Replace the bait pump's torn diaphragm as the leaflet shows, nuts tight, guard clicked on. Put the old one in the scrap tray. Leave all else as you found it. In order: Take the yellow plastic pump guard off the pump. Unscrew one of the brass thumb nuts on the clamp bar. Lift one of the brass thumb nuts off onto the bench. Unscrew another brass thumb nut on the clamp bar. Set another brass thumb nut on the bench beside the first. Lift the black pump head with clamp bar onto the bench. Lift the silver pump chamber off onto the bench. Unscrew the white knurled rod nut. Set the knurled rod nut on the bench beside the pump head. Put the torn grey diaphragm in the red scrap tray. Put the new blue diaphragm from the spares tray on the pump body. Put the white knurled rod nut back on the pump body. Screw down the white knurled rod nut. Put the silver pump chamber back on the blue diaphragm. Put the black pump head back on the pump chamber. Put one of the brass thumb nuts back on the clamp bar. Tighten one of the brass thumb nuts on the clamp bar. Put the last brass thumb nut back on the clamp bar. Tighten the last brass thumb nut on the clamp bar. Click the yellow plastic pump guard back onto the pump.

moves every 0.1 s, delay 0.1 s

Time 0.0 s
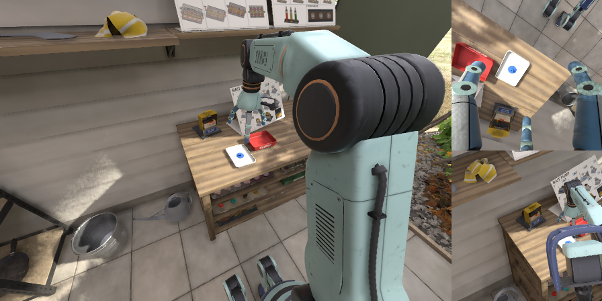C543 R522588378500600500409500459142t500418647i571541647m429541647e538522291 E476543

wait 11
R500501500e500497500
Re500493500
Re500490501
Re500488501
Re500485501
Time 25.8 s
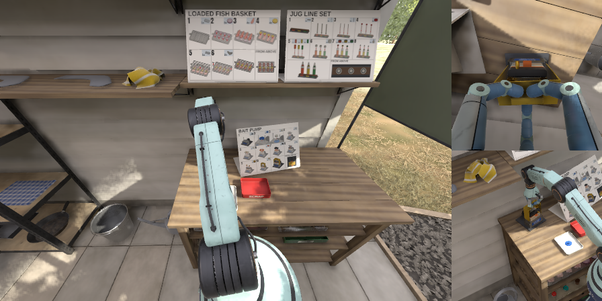C538 R479641444500600500405500531013t500485631i511502629m484509632e486557359 E410538

R505498477i494502497m511493492
R508497464t500503498i494503498m510493493
R509498456i495503498
R507499460
R502500469499502500500m509493494
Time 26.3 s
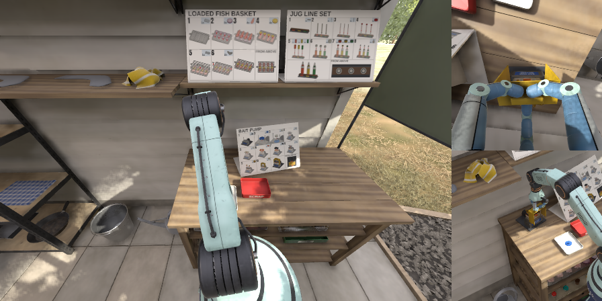C538 R481640429500600501405500531013t500485631i510502629m484509632e485543348 E410538

R495502469499505500500t500502499i495504499
R488503464499508500500
R482505457499510500500t500501499i496505500m508494495
R480508451499511500500t500502499i496504499m509494494
R480509450500511500500t500502498
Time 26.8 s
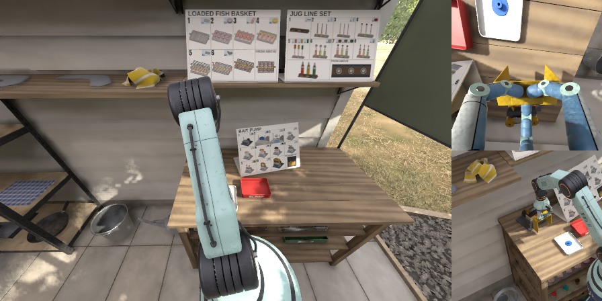C538 R478641410500600500409499541013t500485631i510503630m484509633e482532335 E410538

R480508450500511500500
R479508449499512500500
R479509449499512500500
R480509449499512500500
R481508451499511500500
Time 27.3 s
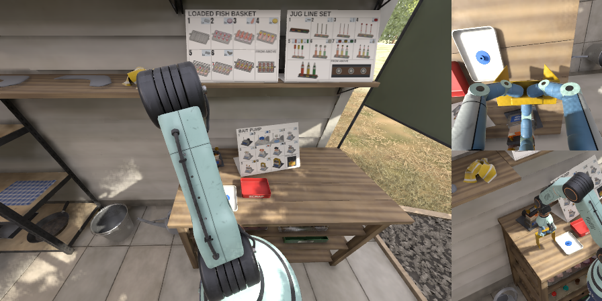C538 R466646382500600501420499560013t500485631i511503630m484509633e477524319 E410538

R482508455499511500500
R485509462499510500500
R490513476499508500500
R495518489499506500500
R499518497499504500500t500501499i496505499m508495494
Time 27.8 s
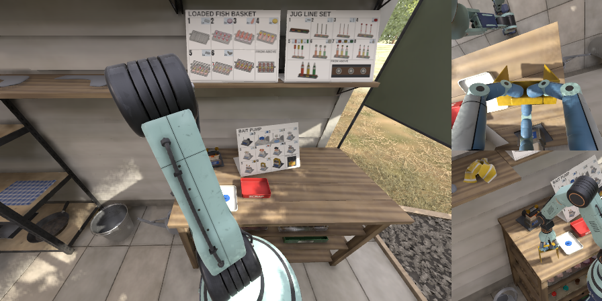C538 R458652361501600501433500574013t500485631i511503630m484509633e474521309 E410538

R500513500t500499500i499503500m505496497
R500507500t500499500i499501500m502499499
Ri501500500m499501500
Rt500497501i503502501m498502501
Rt500495501i505503501m496503501
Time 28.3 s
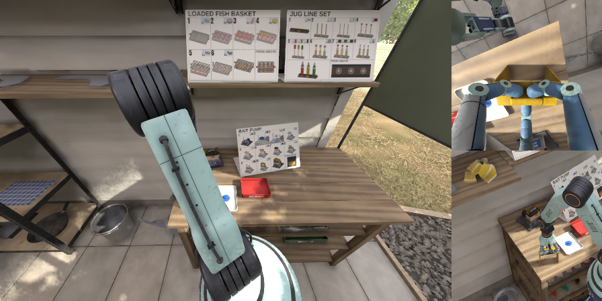C538 R457657360501600500436501577014t500484631i511503629m483509632e472523312 E410538

Rt500492501i509507502m494504501
Rt500494501i508507502m493505501
hold
Rt500498501m494504501
Ri502503501m496503502
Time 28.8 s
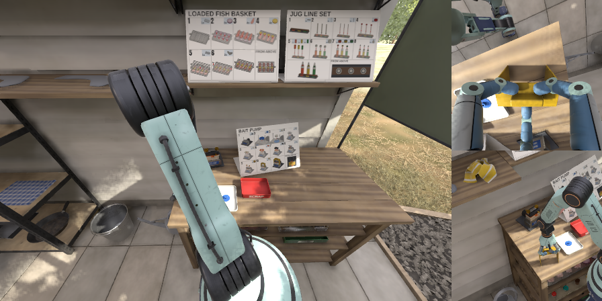C538 R457658359501600500436501577031t500477632i520510631m478513631e472523312 E410538

Rt500498501
Ri502502501
Rt500499501i501501501m501499502
Rt500502500i498499500m501499500
Rt500505498i495497498m505497498
R500500500t500507497i492495496m507496496
R500491500i493496496
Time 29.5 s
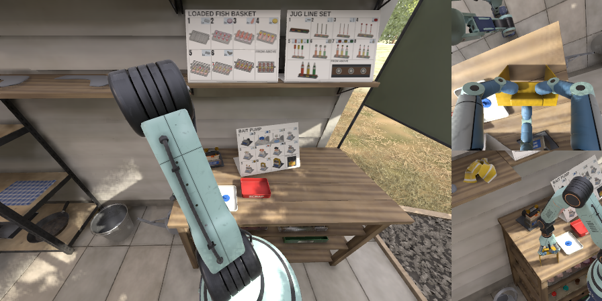C538 R457657360501600500436501577031t500477632i519511632m477513632e472523312 E410538

R500480500t500504499i495497498m505497498
R501478503500502501500t500496503i505503504m498501504
R501481508500507501500t500495503
R502489518500520500500
R502496516500519500500i503502501
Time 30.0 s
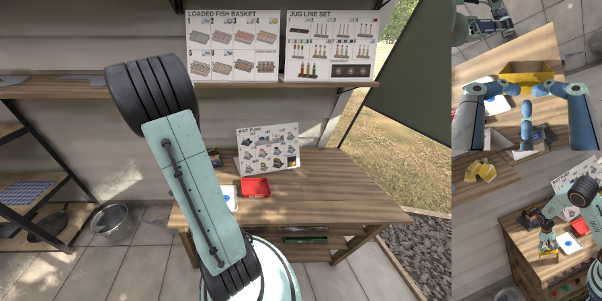C538 R457649361500600500439500580025t500479632i517510632m482511632e475520307 E410538

hold
hold
R502499510500513500500
R503499522500527500500
R504499532500537500500
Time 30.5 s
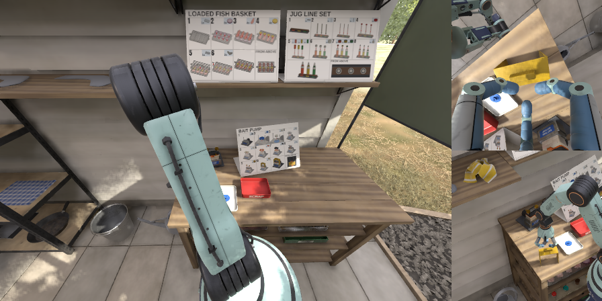C538 R458648367499600500461500592029t500477633i520511633m480511633e475521310 E410538

R505498537500544500500
R506498538500546500500
R506498539500548500500
R506498539500548499500
R506498540501547499500
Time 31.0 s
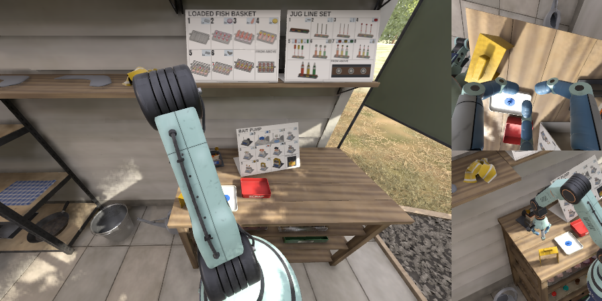C538 R461647386499600500540501592029t500477633i520511633m480511633e475526322 E410538

R506499539501547500500
R505498540501548500500
R506498540500548500500
R506498540500548500500
R506498539501548499500
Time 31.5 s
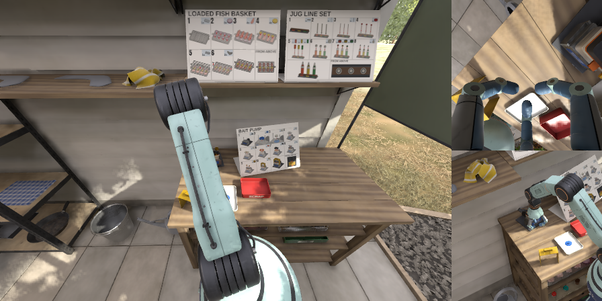C538 R464646408499600500597501526029t500477633i520511633m480511633e477535336 E410538

R506498539501549499500
R505499539501547500500
R506499539500547500500
R506498539500548500500
R505498537501546500500
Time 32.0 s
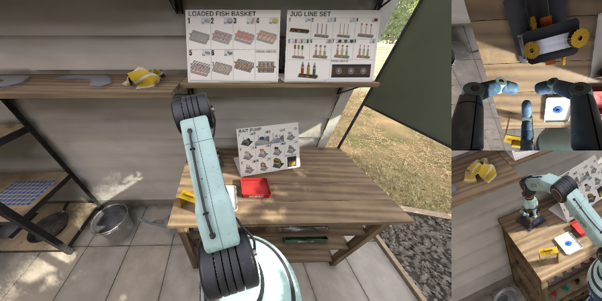C538 R468645429500600500580500440029t500477633i520511633m480511633e479547350 E410538

R504499531501537499500
R503500522500527499500
R501500511500514500500
hold
R500500500501500500500
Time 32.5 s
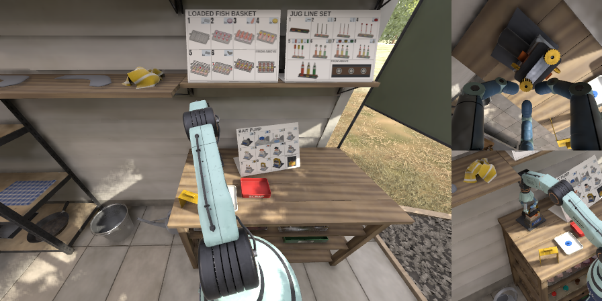C538 R470645443501600499532499405029t500477633i520511633m480511633e481560360 E410538

hold
hold
R500506499
R500513499t500506500i496497500m505497500
R500515500
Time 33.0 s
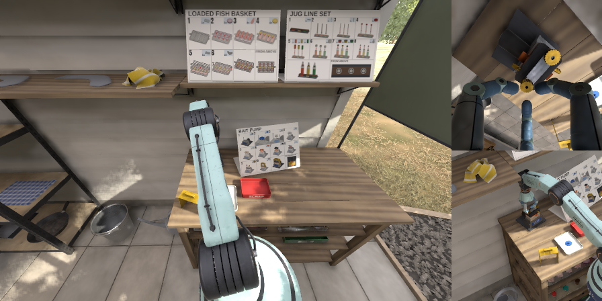C538 R470646443501600500532500405029t500477633i520511633m480511633e481560360 E410538

R500514500i496497500
R500508500t500504500i495498500m505497500
R500505499t500498500i495498500m500499500
Rt500500499i497499498m503498498
Rt500502498i496498496m505497497
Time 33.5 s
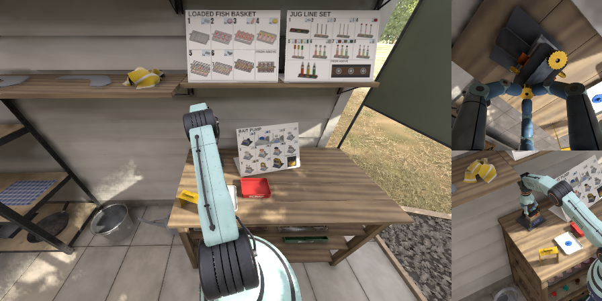C538 R470650444500600501532500405019t500483632i515508633m485509633e481561361 E410538

Rt500502499i497499497m504498498
Rt500501500i499500500m501499500
Rt500499501i501501502m499501501
Rt500496501i503502501m497502501
Rt500495501i503502501m496502501
hold
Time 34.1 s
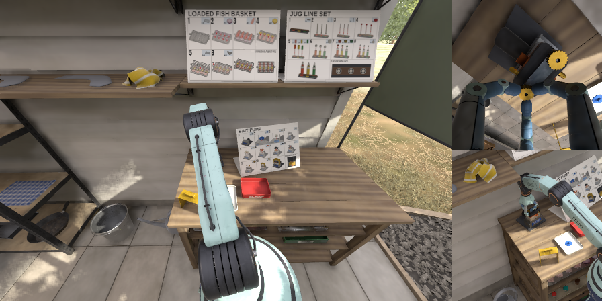C538 R470651443500600500532500405023t500480632i517509633m483510632e481561361 E410538

Rt500499500i503502500
hold
hold
Rt500500501
Rt500505501i495497500m505498500
hold
